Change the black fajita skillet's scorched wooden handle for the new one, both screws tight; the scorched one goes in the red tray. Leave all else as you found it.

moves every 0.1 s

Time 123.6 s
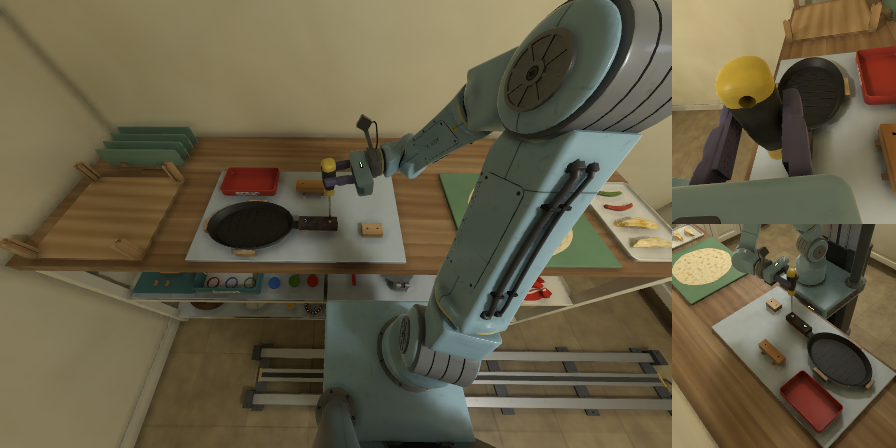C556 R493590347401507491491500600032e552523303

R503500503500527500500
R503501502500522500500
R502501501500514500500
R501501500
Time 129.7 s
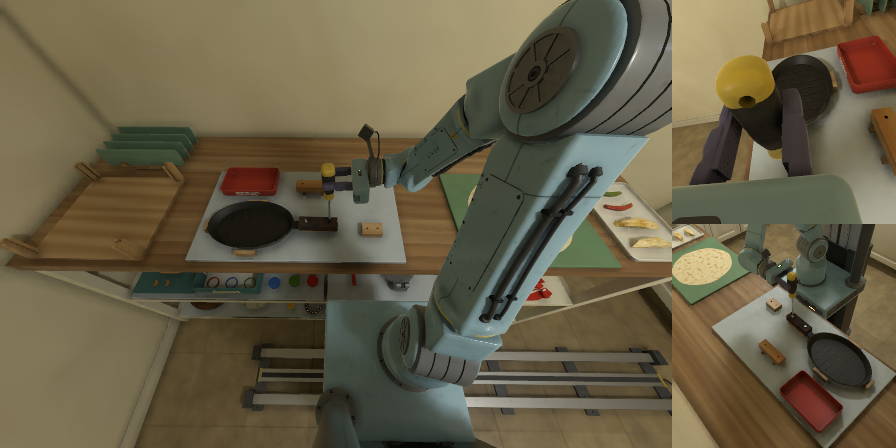C556 R493593347400508497498503600032e551522301

R498503497501483500500
R498503497501483500500
R498503498501483500500
R497503498501483500500
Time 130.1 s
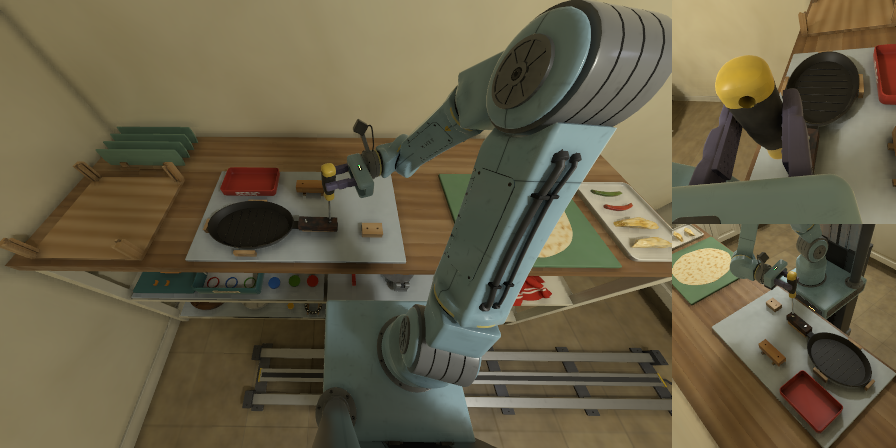C556 R492593346404507472473503596032e553526309

R497503497501483499500
R498503497501483500500
R499503497501483500500
R499503497501483500500e506512519
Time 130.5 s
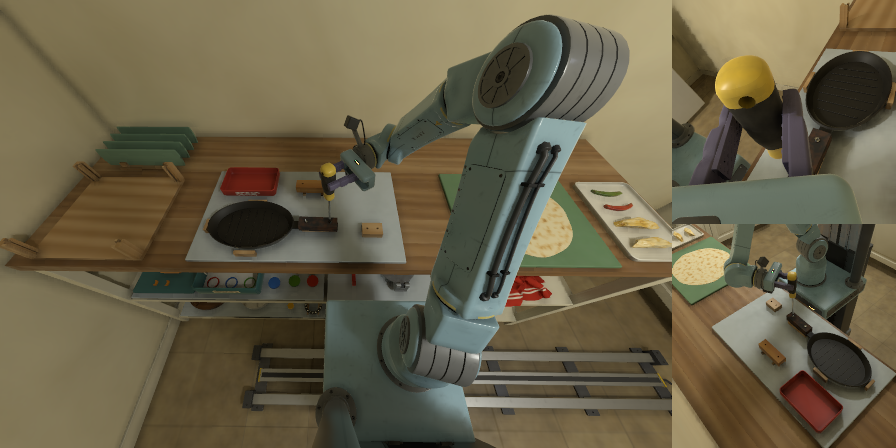C556 R491593345414508450450503586032e554530316

R499503497501484500500
hold
R499502499501497500500
hold
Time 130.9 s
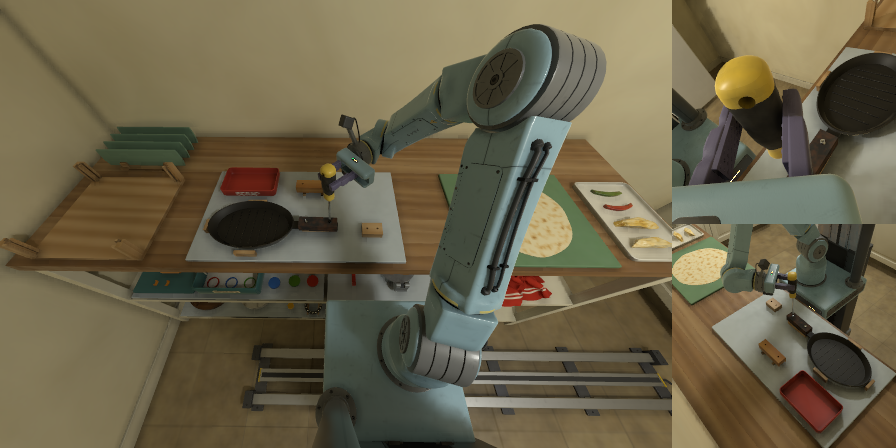C556 R491593344420508440440503580032e555533321

hold
R500500500
R500498500
R500495500
R499493499
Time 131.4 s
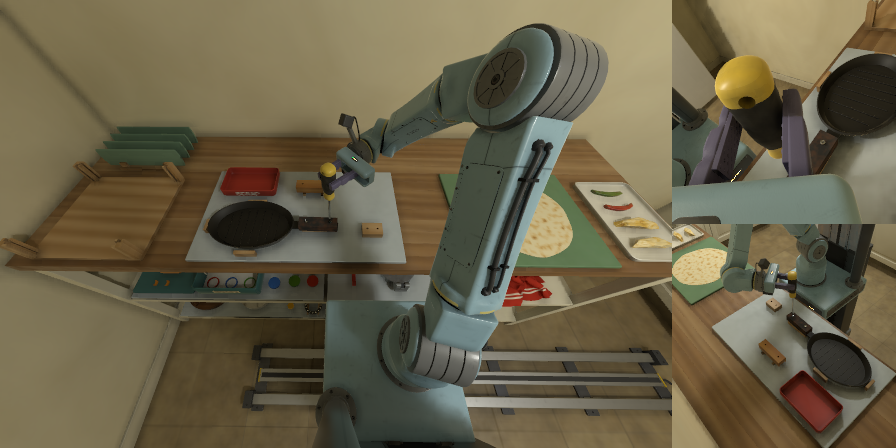C556 R491592344421508440440502580032e555533320

R497493499500497500500
R493493499500493500500
R482495498500484501500
R471498496500475501500
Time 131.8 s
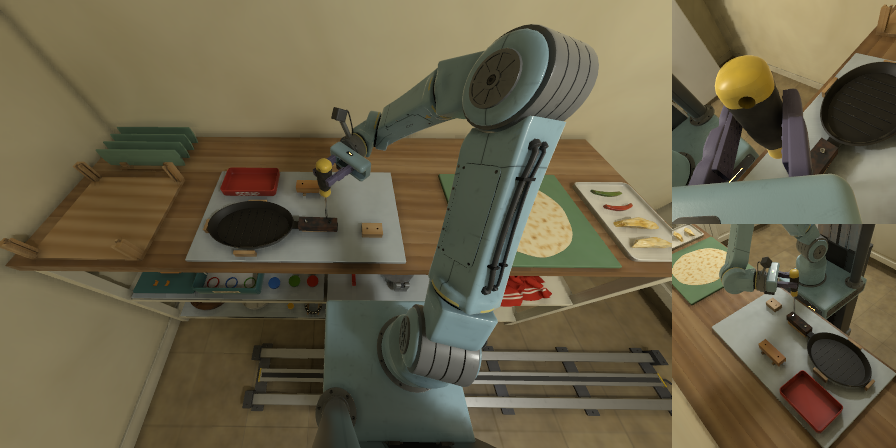C556 R487590343429508430430502572032e553535323

R466500496500471500500
R469500495500472500500
R479500496500480500500
R489501498500489500500
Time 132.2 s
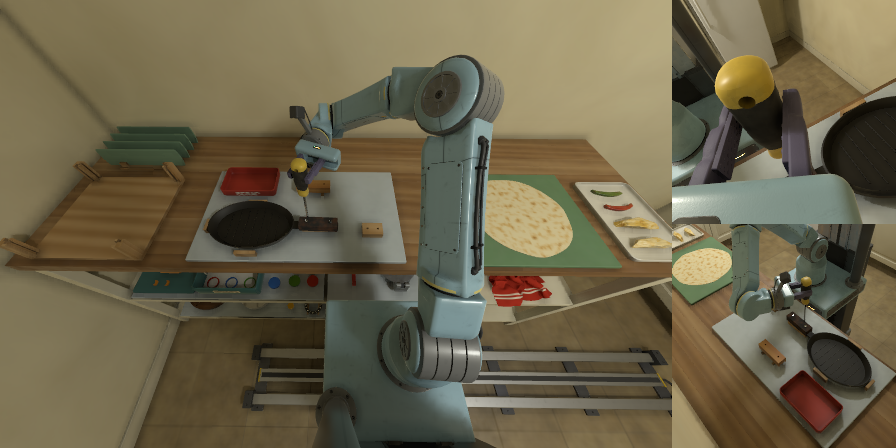C556 R475590342461508408408502539032e544547337

R496501498
hold
R500501500
hold
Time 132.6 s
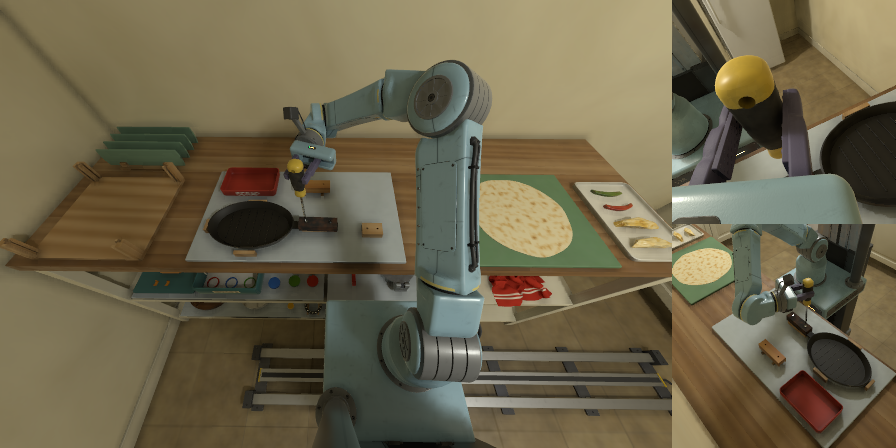C556 R473590341464508407407502536032e543548338

hold
hold
R500502500500498500500
R500504500500497500500
R500505500500498500500
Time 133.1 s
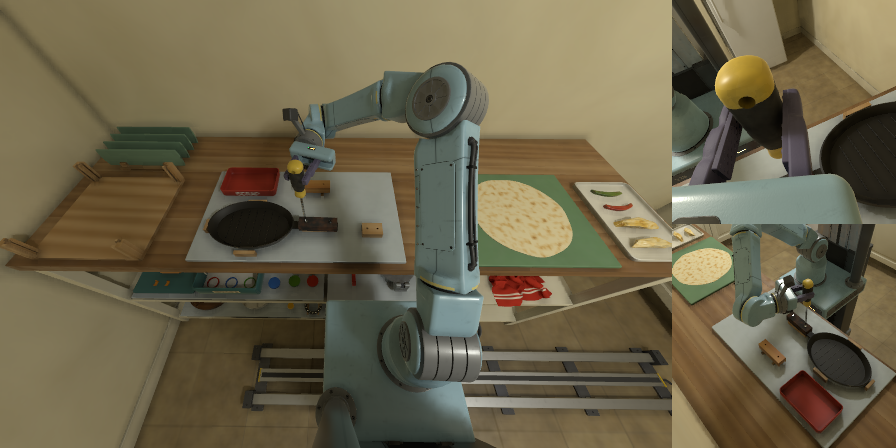C556 R473591341466508406406502534032e543549339

R500504499
R500504499500499500500
R500504500500497500500
R500504499500493500500
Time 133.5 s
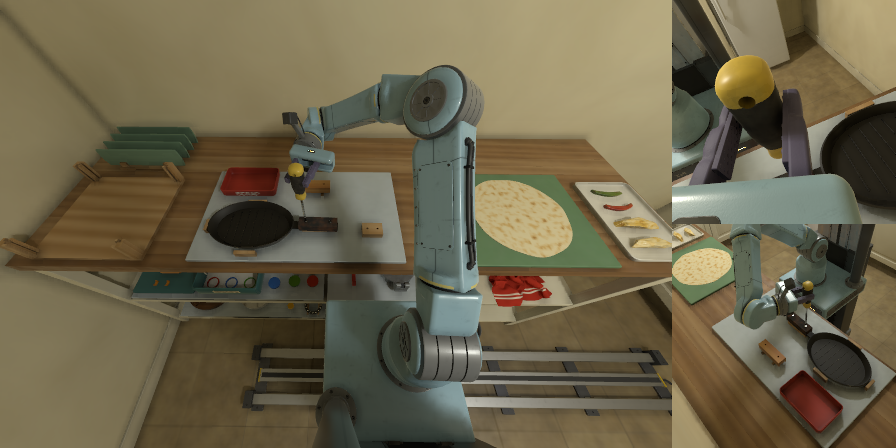C556 R473593341469508405405502531032e542551341

R501503498500488500500
R501503497500485500500
R502501497500483500500
R502501497500483500500
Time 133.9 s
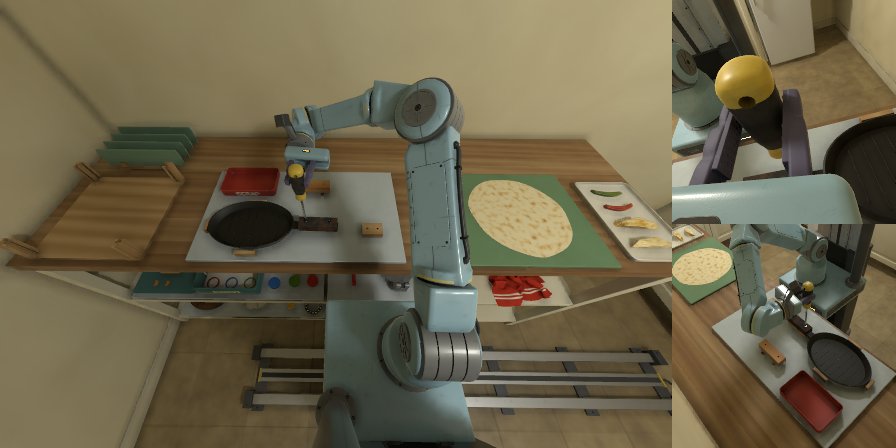C556 R474594340490509401401502511032e540559347

R502501498499483500500
R503501497499482500500
R502501498499484500500e497539520
R502501499499490500500
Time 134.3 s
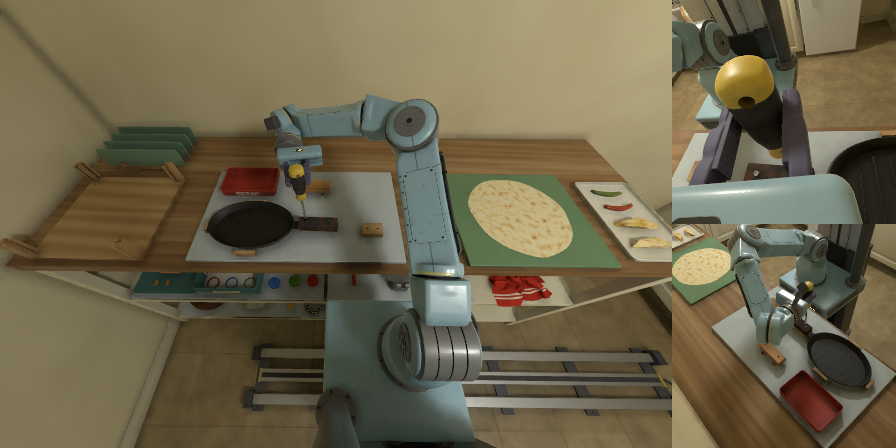C556 R474593339515509402401502485032e538573355

hold
hold
hold
R500500500500504500500e503493497
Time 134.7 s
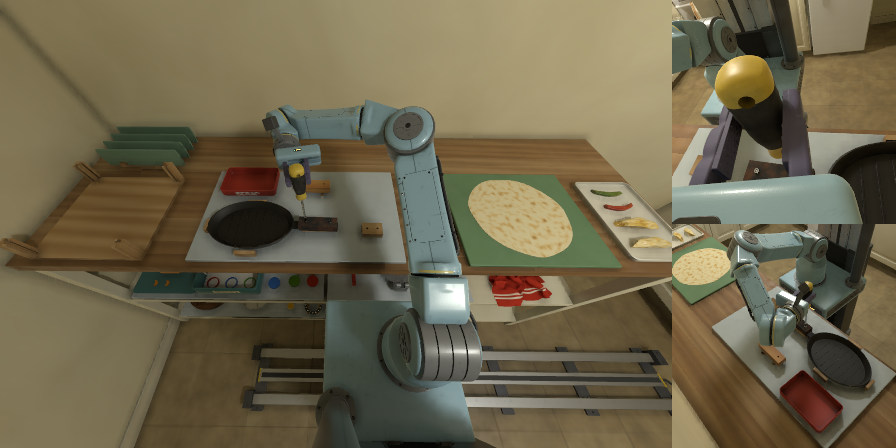C556 R475593339518509402402501482032e538575356

R499498500500507500500e505487494
R499495501500506500500
R499493501500505500500e505492497
R499493501500509500500
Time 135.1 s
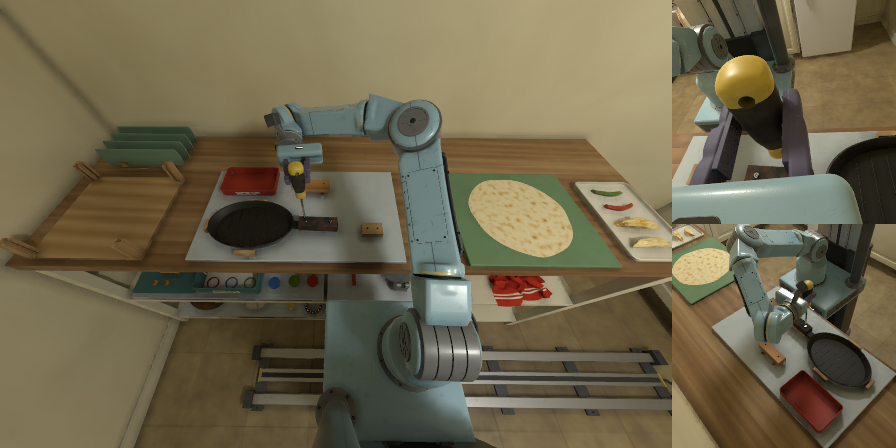C556 R474592339510509401401501490032e540571354

R499493502499516500500
R498495503500522499500
R498498505500527499500
R498499505500529500500
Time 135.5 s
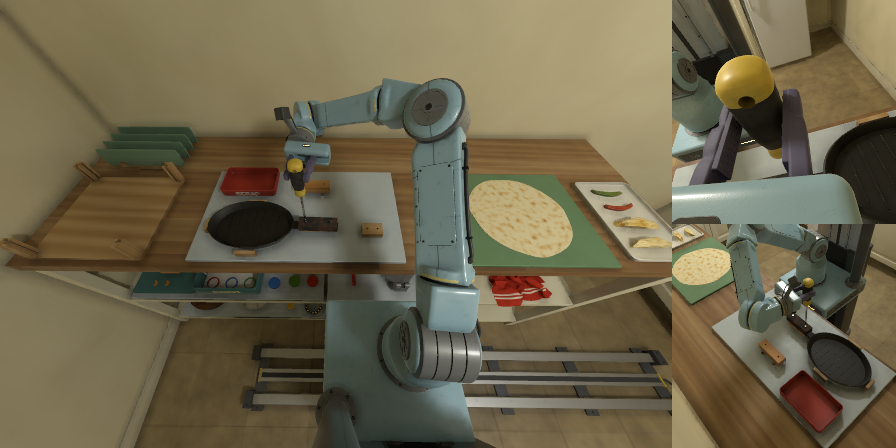C556 R473590341478508403403502522032e545556345

R498500505500530500500e508460466
R499500505500531500500
R500499505500531500500
R501500506500531499500
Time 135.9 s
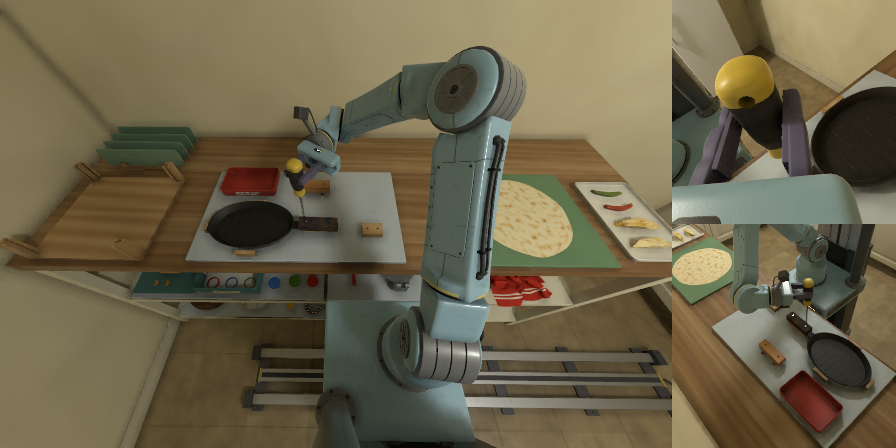C556 R473590343437508423423501563032e548540330

R502500506500531499500
R502500505500531500500
R502499505500531500500
R503499504500531500500
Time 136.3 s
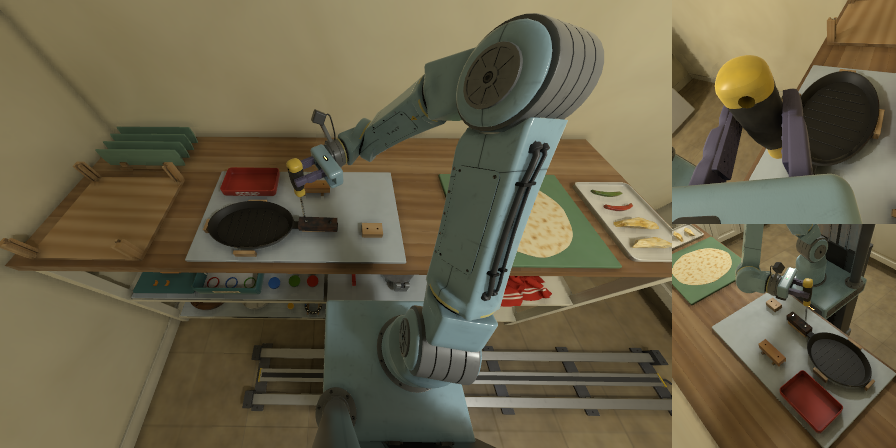C556 R474590345411509455455501589032e549529314

R503500504500530500500
R503501503499527500500
R503501502499523500500
R502501502500514500500
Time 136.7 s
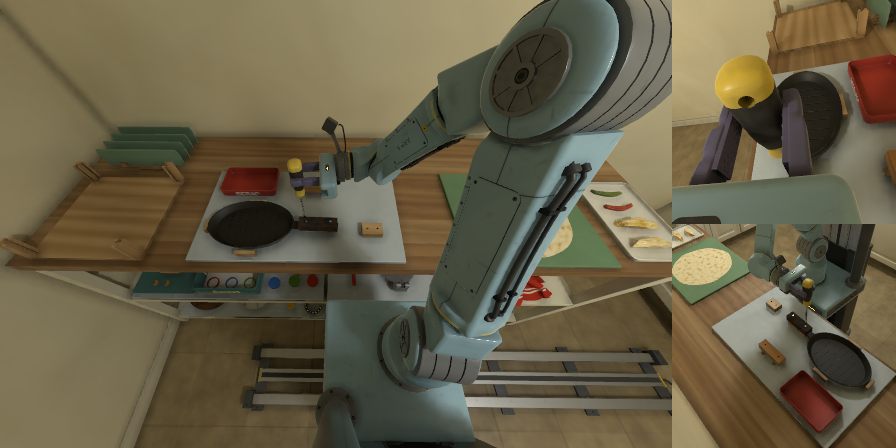C556 R475590347400509500500502600032e547522301

hold
hold
R500500499500500500500
hold
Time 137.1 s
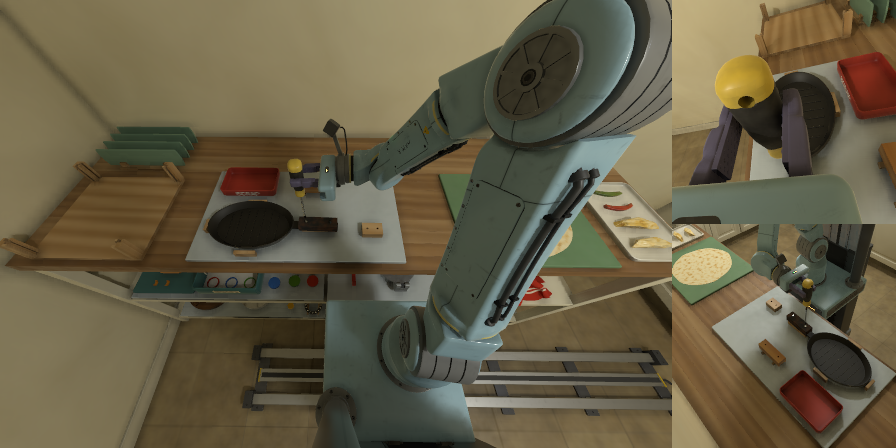C556 R475590347400509504504502600032e546521299

R500500500
hold
R500502501499502500500
R500504501499504500500
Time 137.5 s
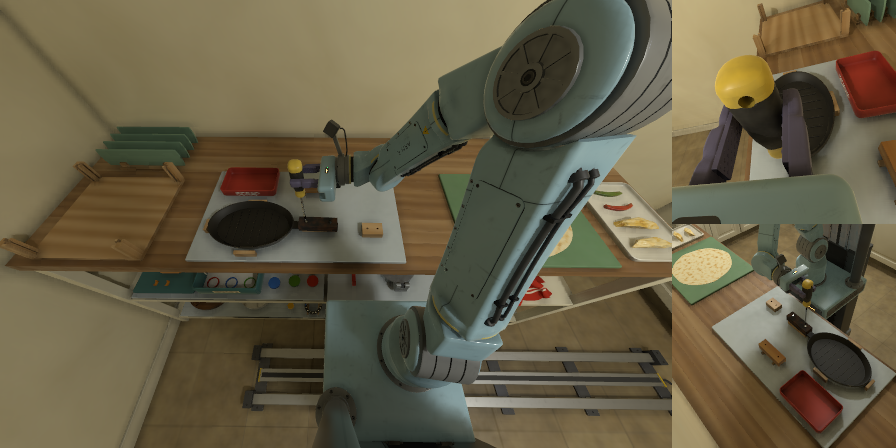C556 R475591347401509506506502600032e546521299

R500505501499504500500
R500505500
R499504500500499500500
R499504500500497500500
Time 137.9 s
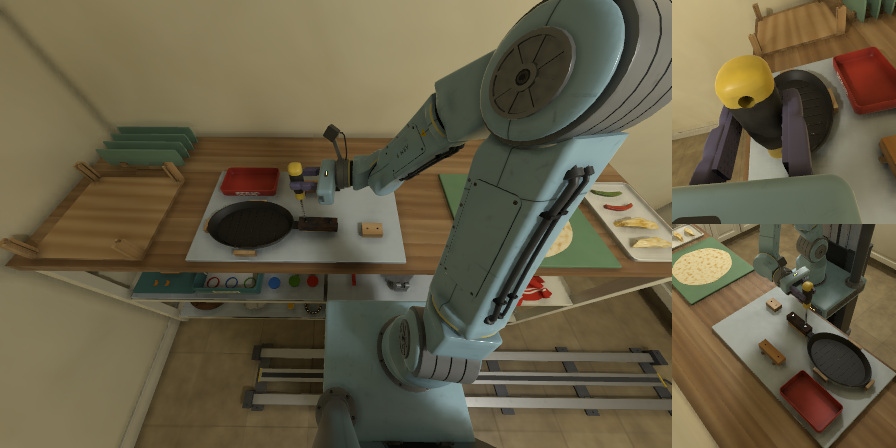C556 R475593347401509508508503600032e546522300

R499504500500493500500
R499504498500489500500
R498503498500486500500
R497502498500485500500
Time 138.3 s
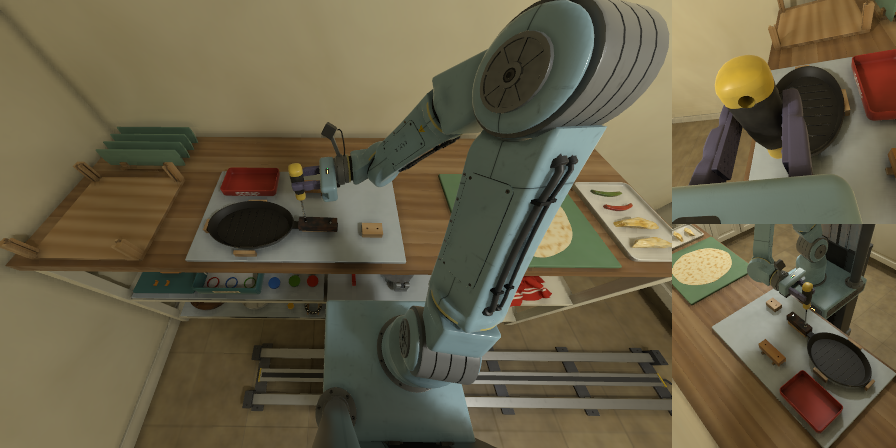C556 R475594347401509491491503600032e547524306

R498502498500484500500
R498502497500484500500
R498502497500484500500
R498502497500484500500
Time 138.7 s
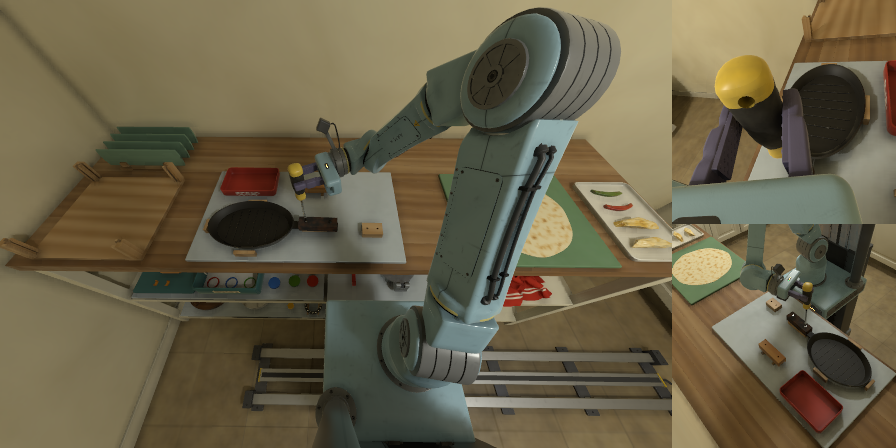C556 R474594346406509467468503595032e548528314

R498502497500484500500
R498502497500484500500
R498502497500484500500
R499502497500484501500
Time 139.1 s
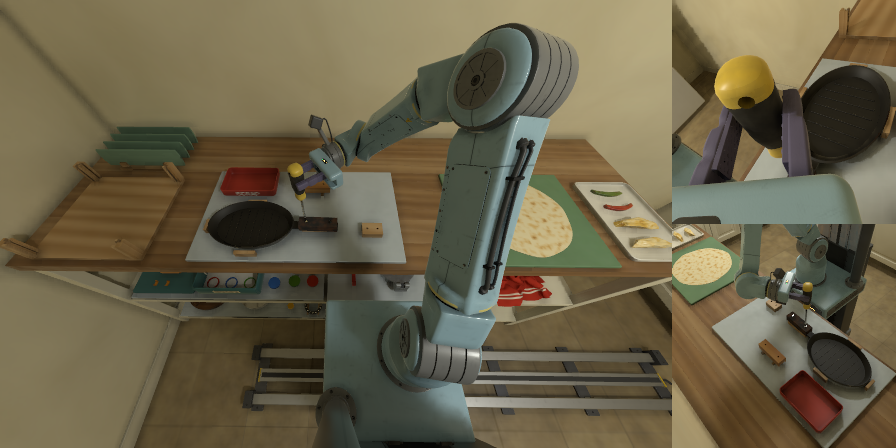C556 R473594345416510446446503584032e549533321

R499502498500490501500
hold
hold
hold
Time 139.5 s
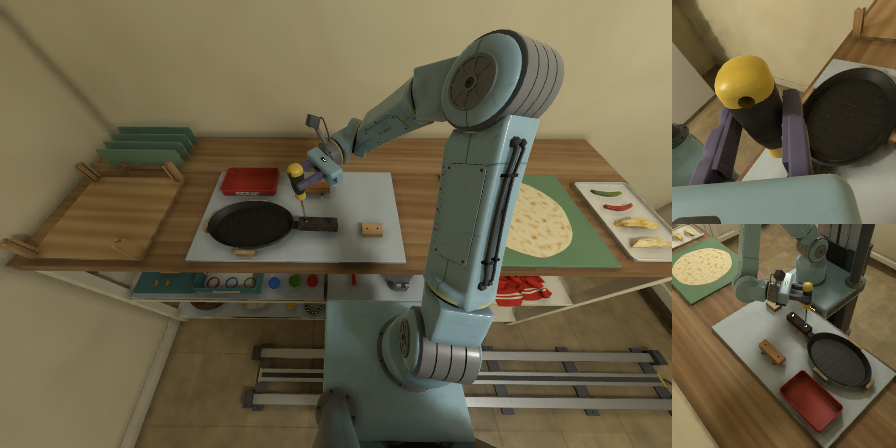C556 R473594345420509441441503581032e549535324

R500501500500503500500
R500499501500507500500
R500496500500506500500
R499493500500504499500
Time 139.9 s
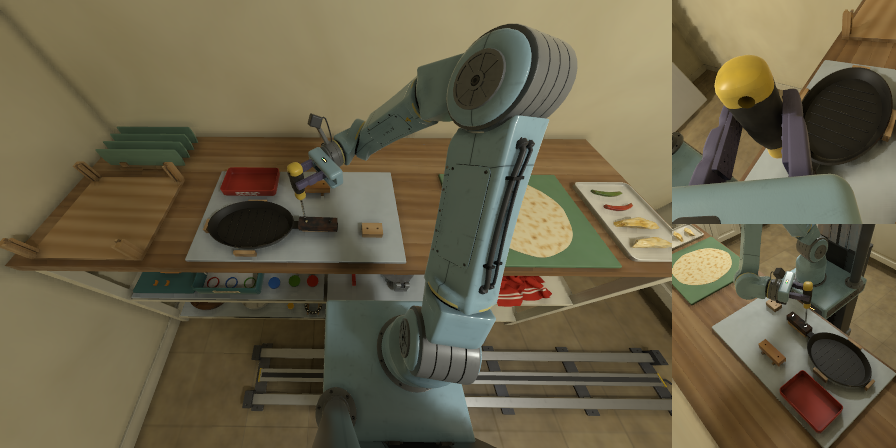C556 R473592345415509447447503585032e549533321

R494488500502504492500
R490486499505505484500
R494496501507507478500
R501508506507508475500
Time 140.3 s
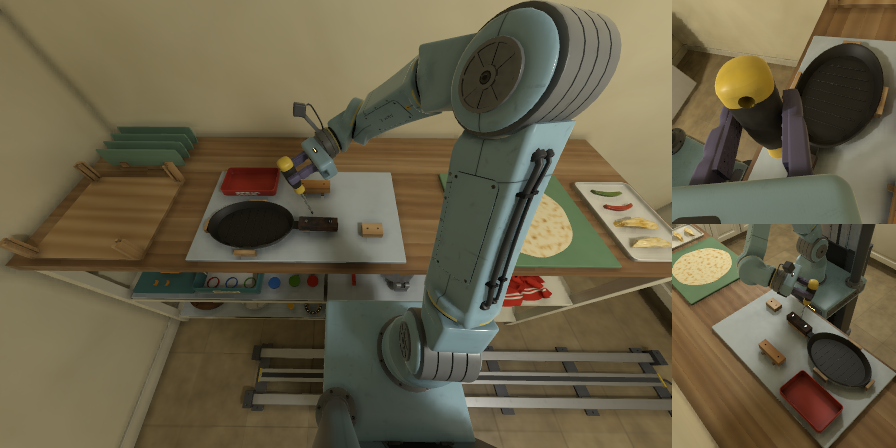C556 R471590346417535456457509590032e544526310

R507516509507508473500
R509520510508508473500
R511524511508508474500
R513528514508509473500
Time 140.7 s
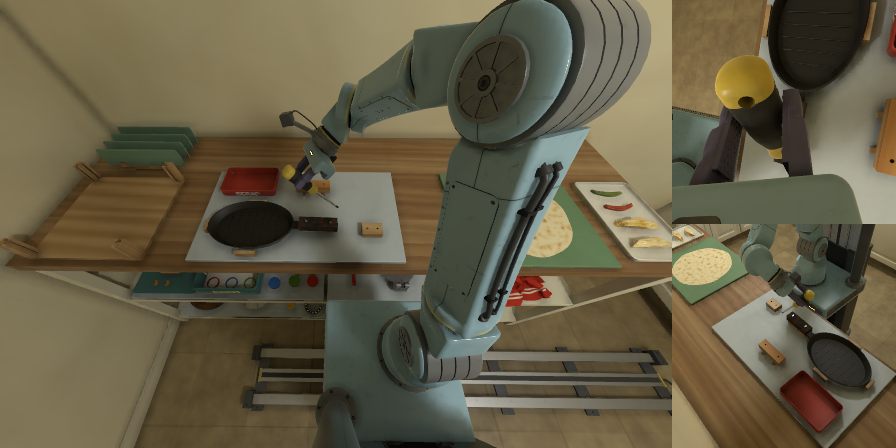C556 R475599350434569471472513595032e539523302

R516530515508509473500
R519531516507508473500
R523534518507508473500
R525536519508508473500
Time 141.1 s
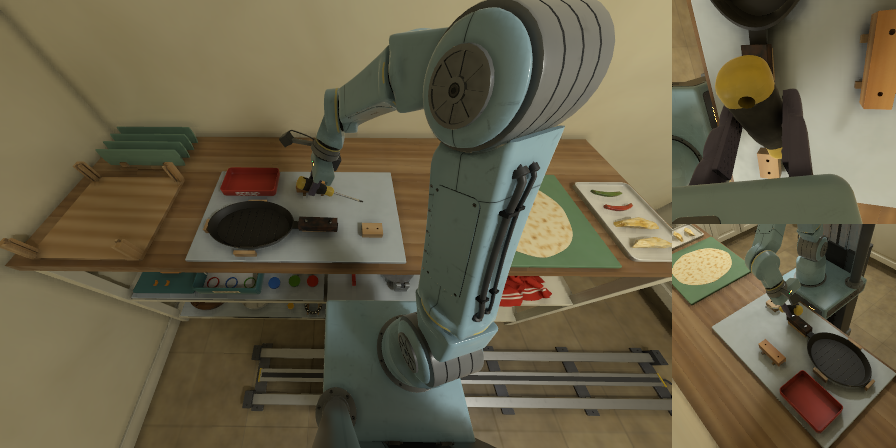C556 R484613358464592487489510599032e533523302

R529538520508508473500
R532541521507508473500
R526542516505507479500
R516542510504504486500
